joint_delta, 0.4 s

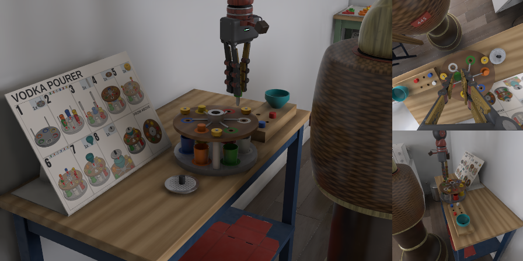R joints -2 23 11 135 -2 11 32, 395 11 1032, -1 -1 -100, 48 88 -1, 19. Torso joints 412. Camera 37 1176 1448, 35 -84 -41, -93 -38 -1

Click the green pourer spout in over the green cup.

R413537521476530466547491
